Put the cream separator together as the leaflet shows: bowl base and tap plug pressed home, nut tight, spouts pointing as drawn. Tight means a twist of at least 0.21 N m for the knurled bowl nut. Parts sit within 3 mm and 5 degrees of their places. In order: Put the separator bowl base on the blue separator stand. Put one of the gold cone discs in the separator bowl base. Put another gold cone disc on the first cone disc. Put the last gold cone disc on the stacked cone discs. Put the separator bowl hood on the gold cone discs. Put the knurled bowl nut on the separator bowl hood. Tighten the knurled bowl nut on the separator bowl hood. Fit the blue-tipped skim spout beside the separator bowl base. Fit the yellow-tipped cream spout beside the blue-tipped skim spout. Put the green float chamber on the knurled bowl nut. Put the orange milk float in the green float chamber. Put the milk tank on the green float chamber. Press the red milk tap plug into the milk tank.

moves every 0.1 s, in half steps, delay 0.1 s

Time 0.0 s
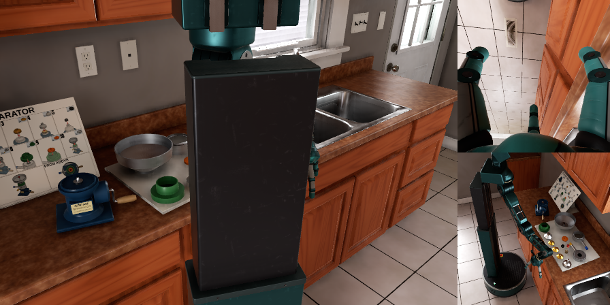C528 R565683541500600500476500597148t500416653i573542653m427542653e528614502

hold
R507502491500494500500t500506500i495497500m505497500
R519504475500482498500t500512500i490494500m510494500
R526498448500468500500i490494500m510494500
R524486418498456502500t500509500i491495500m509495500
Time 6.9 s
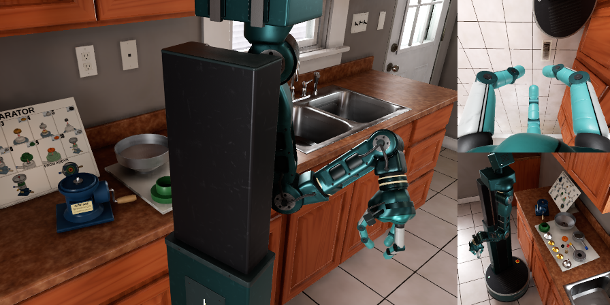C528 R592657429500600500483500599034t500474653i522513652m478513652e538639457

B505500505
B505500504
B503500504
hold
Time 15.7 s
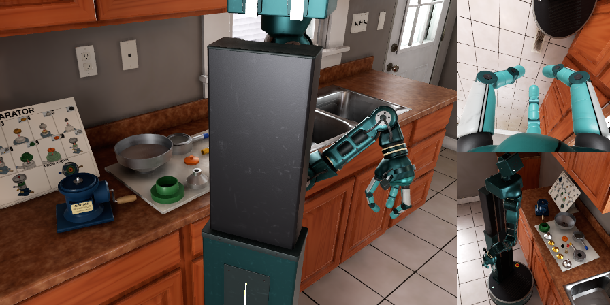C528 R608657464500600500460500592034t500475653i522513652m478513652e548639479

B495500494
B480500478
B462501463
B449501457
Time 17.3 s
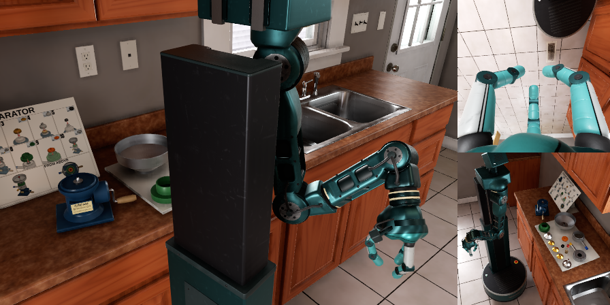C528 R596657414500600500499500600034t500475653i522513652m478513652e545639450

B566495442
B567495442
B565495444
B560496450
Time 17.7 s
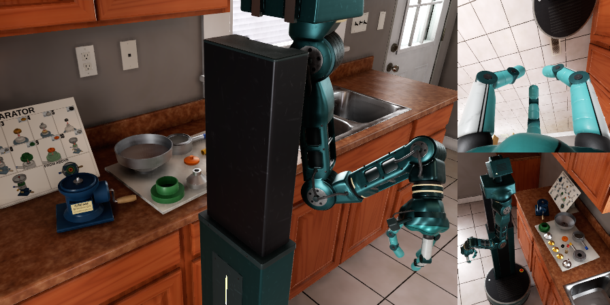C528 R610657419500600499514501599034t500475653i522513652m478513652e566639463

B552497457
B542498469
B529498478
B515499489
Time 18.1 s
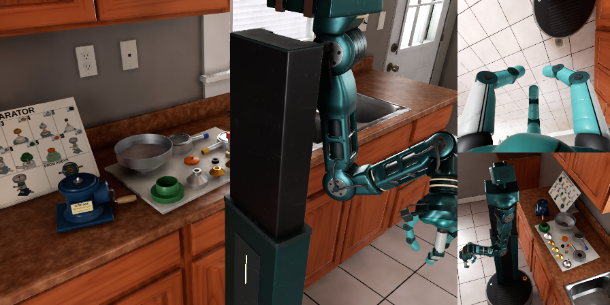C528 R619657423500600499524501597034t500475653i522513652m478513652e582639470

R503502494 B504499500
B499499506
B499499511
B500499517
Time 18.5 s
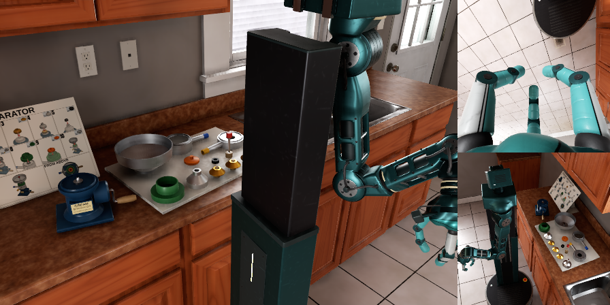C528 R620656423501600500523500597034t500475653i522513652m478513652e582639471

B501499521
B501499526
B502499531
B502499536
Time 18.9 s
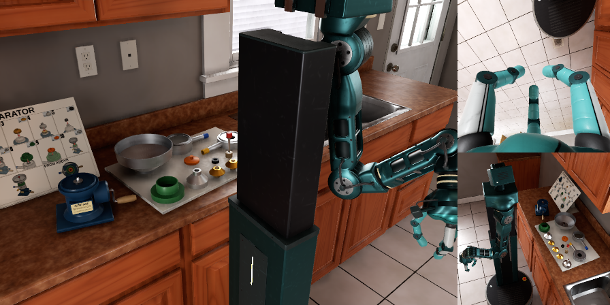C528 R625656428500600500516500599034t500475653i522513652m478513652e583639474

B503499541
B503499546
R507504507 B503499550
B503499555
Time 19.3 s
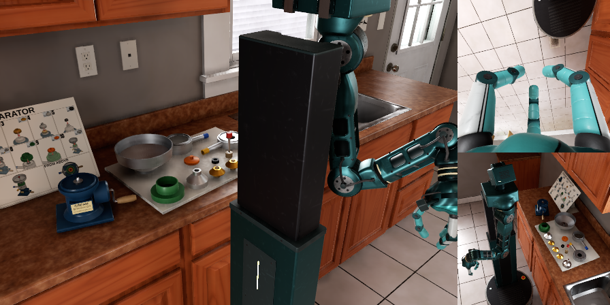C528 R629656438500600499503501600034t500475653i522513652m478513652e583639478

B503499559
B504499563
B504499567
B504499572
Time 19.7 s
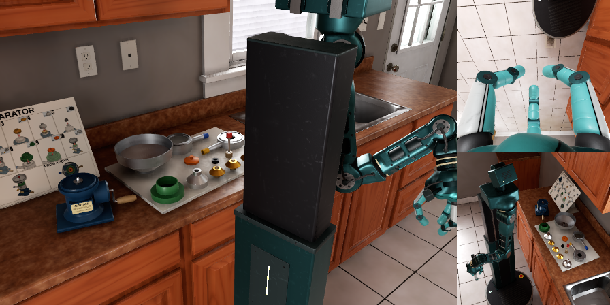C528 R635657452500600500486500599034t500475653i522513652m478513652e582639484

B504499576
B505499578
B505499581
B505499585
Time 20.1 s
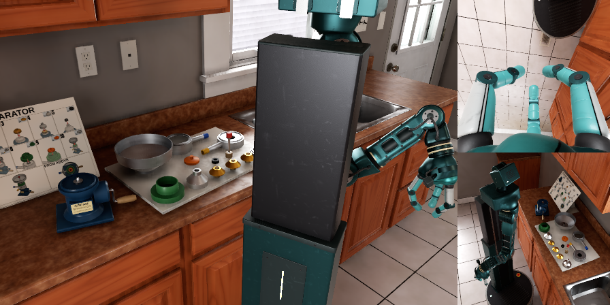C528 R638657471500600500465500594034t500475653i522513652m478513652e579639490

B505499587
R500502504 B506499589
B506499591
B506499594
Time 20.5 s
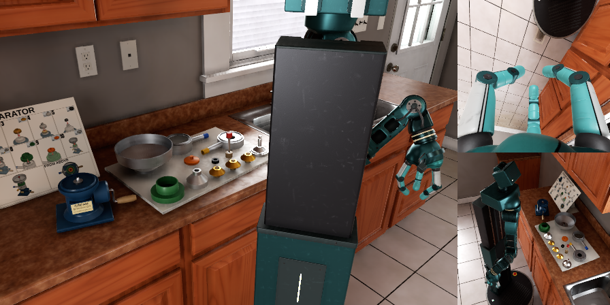C528 R636657493500600500443500582034t500475653i522513652m478513652e574639496

B506498595
B506498596
B506499597
B506499599
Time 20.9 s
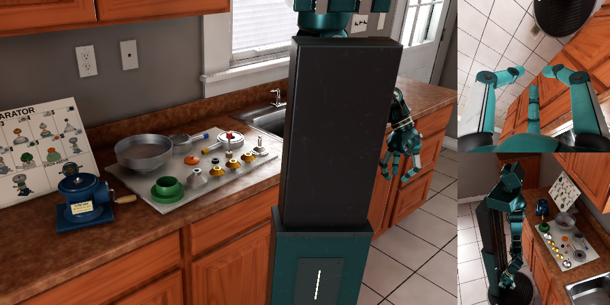C528 R627657515500600500422500563034t500475653i522513652m478513652e568639501

B506499597
B507499597
B507499596
B507499596
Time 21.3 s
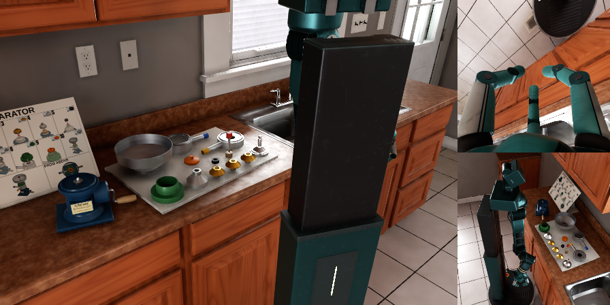C528 R616657534500600499410500543034t500475653i522513652m478513652e560639505

B507499593
B507499591
B506499590
B506499588
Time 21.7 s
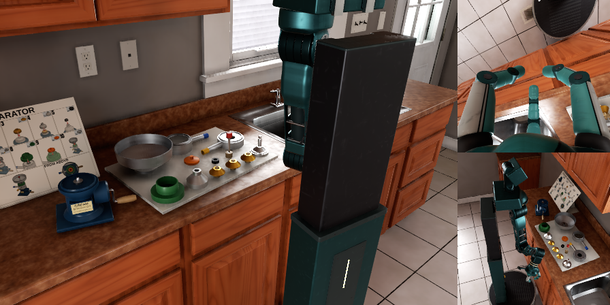C528 R599657547500600500402500519034t500475653i522513652m478513652e553639506

B506498584
B506498581
B505498577
B505498575
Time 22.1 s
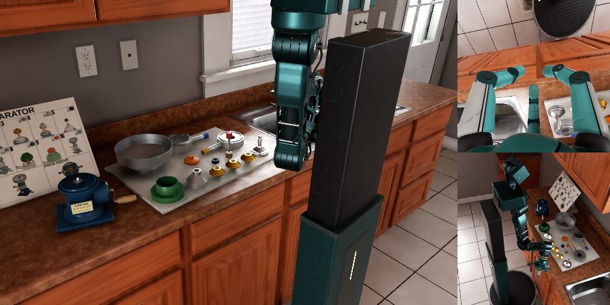C528 R581657557501600500400501497034t500475653i522513652m478513652e546639506

B506498574
B505498570
B504498564
B503498559
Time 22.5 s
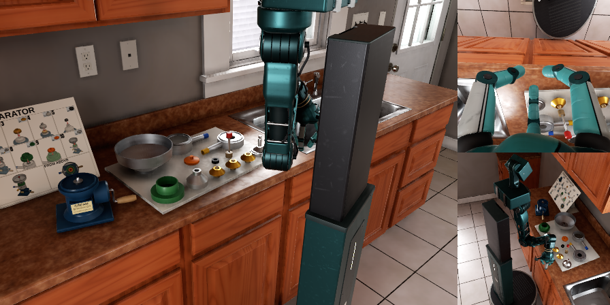C528 R564657561501600500403501478034t500475653i522513652m478513652e540639504

B503498554
B503498550
B503498545
R505504505 B502498540
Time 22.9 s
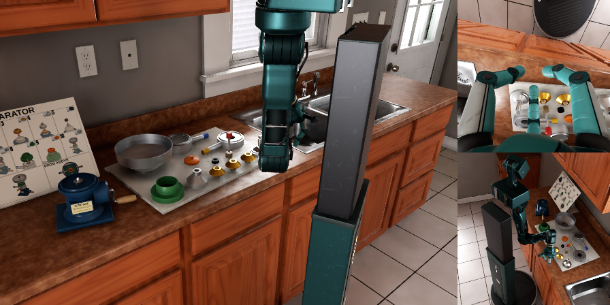C528 R551656562501600500407501464034t500475653i522513652m478513652e536639502

B502498534
B502498530
B502498524
B501498519
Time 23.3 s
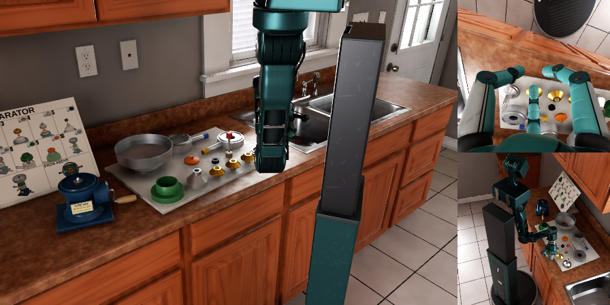C528 R544657562501600500411501455034t500475653i522513652m478513652e533639501

B500498513
R504502501 B500498508
hold
hold
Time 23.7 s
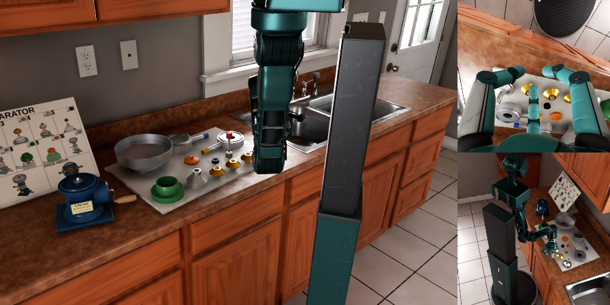C528 R542657562501600500412501453034t500475653i522513652m478513652e532639500

hold
hold
R498502531 B500500500
R492502567
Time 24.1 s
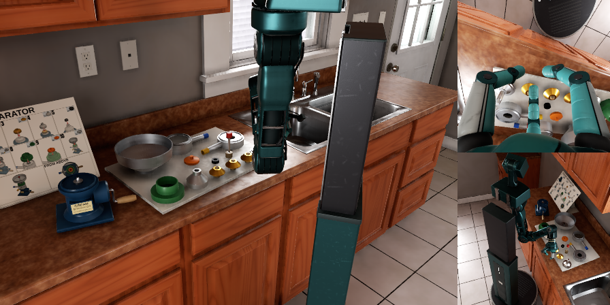C528 R542657563501600500411501454034t500475653i522513652m478513652e532639502

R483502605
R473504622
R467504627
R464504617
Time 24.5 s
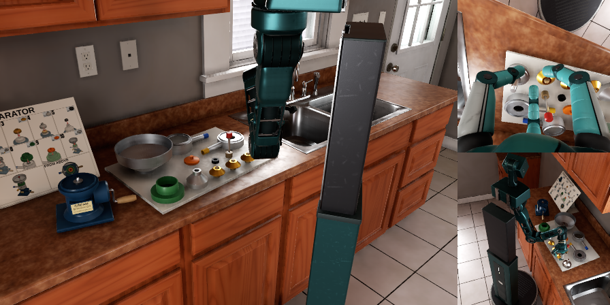C528 R535657590501600499411500453034t500475653i522513652m478513652e529633521

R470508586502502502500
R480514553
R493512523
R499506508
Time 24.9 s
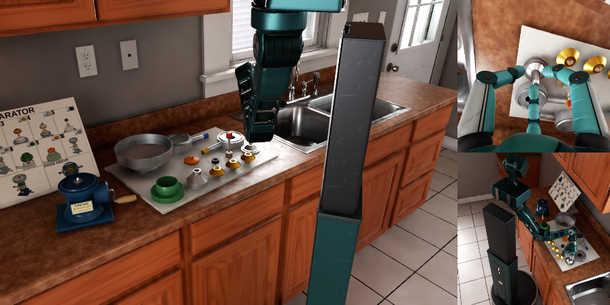C528 R531659600500600500411500454034t500475653i522513652m478513652e527628531

R502502500
hold
R498502500
R479504509
R460512515
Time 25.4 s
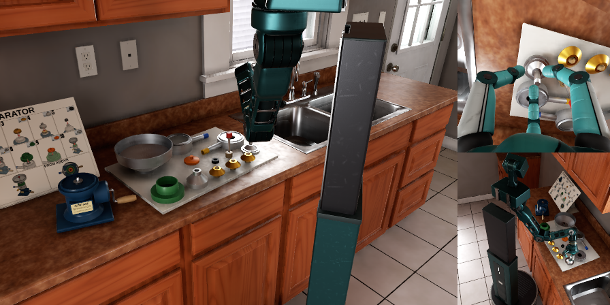C528 R529659600500600500411500454034t500475653i522513652m478513652e526627531

R462544515
R475574509
R490576501
R500554500
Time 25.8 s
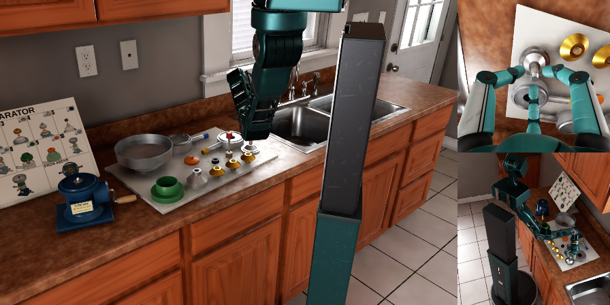C528 R523670603500600500411500454034t500475653i522513652m478513652e524627531

R504528500
hold
hold
hold
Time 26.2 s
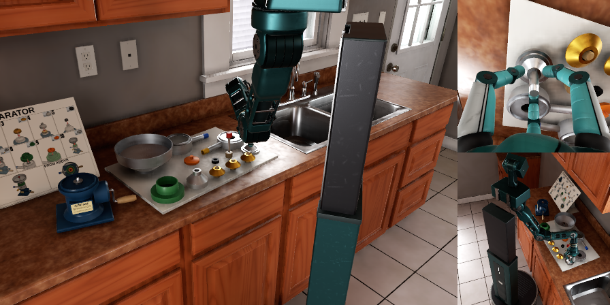C528 R523674603500600500411500454034t500475653i522513652m478513652e524628530

hold
hold
R506502497
hold
hold
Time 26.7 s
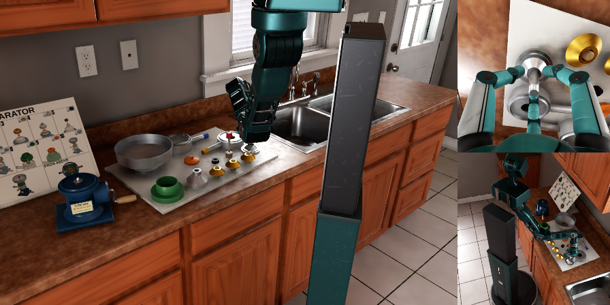C528 R523674602500600500411500454034t500475653i522513652m478513652e524628530

hold
Rt500504500i498499501m502499501
R502504500t500509500i494496501m506496501
Rt500512499i490494500m510494500
R504502500t500504498i495497498m505497498
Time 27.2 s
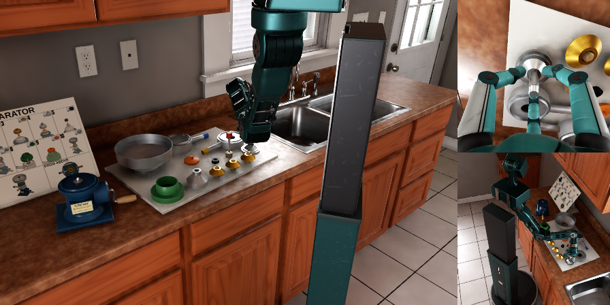C528 R523674602500600500411500454022t500482653i517510653m483510653e524628530

Rt500514493i482489490m518489490
Rt500502501i497498500m503498500
Rt500509497i488493494m512493494
Rt500517490i477487484m524486484
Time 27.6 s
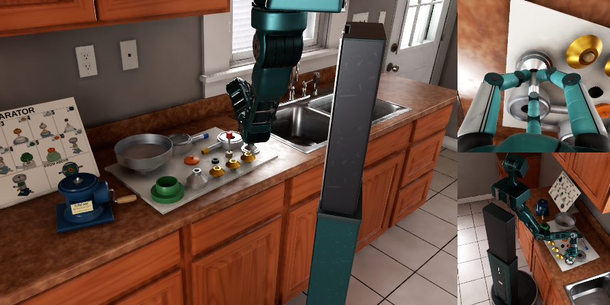C528 R524674603500600500411500454011t500487652i512507652m487507652e524628530

Rt500527481i467481470m534480470
Rt500524483i469482473m532482472
R502500500t500525483i468481472m533481471
R502488500t500526481i467481470m534481469
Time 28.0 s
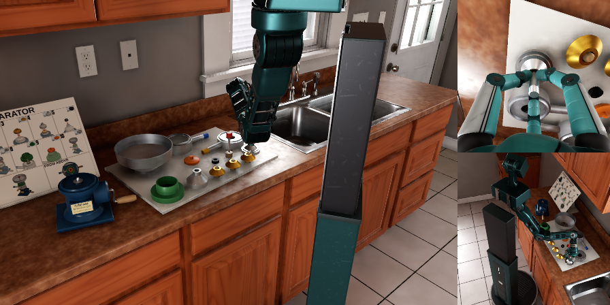C528 R524674602500600500411500454008t500488650i511506650m489507651e524628530

R500472498498498500500i466481470
R493442493500492500500
R482414488500484500500
R471392477500476500500
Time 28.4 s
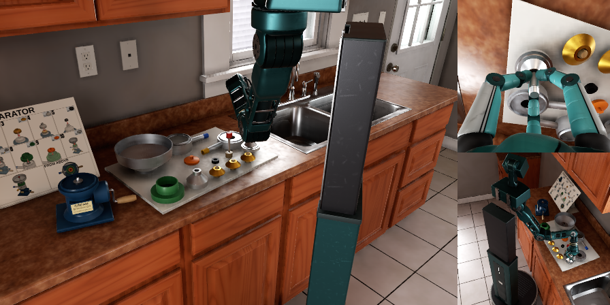C528 R522666602500600500413500451008t500488650i511506650m489507651e523628531

R458388471498470500500
R440406457498460500500
R423432445498452500500
R409466433498448500500
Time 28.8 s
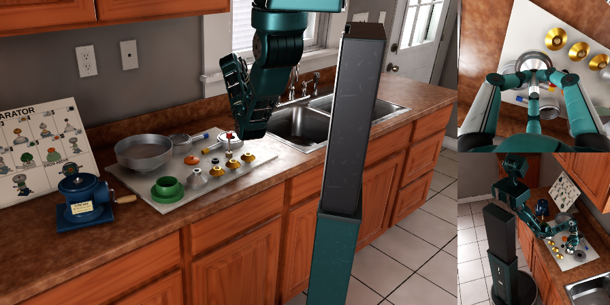C528 R510644593500600500430500428008t500488650i511506650m489506651e518627530

R398488426498448502500
R395502420498452502500
R395504420500456500500
R395504420500458500500
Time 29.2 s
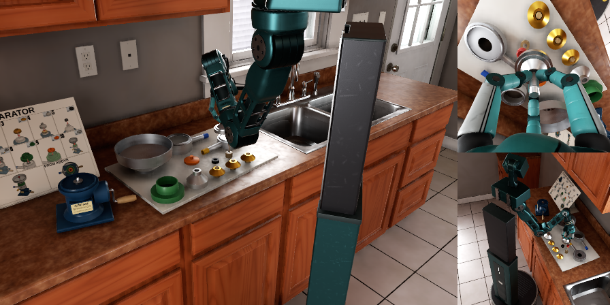C528 R488643578501600500458500409008t500488650i511506650m489506651e511630521

R394502422498458502500
R394502424498458502500
R392500425498458502500
R392498425498460500500
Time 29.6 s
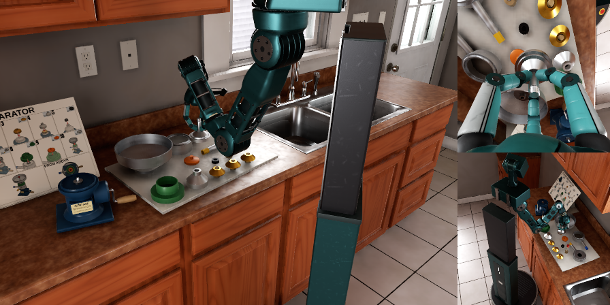C528 R469643564501600500483500401008t500488650i511506650m489506651e503630513

R392496427498462502500
R392494427500464502500
R392492427500466502500
R394492426500468502500
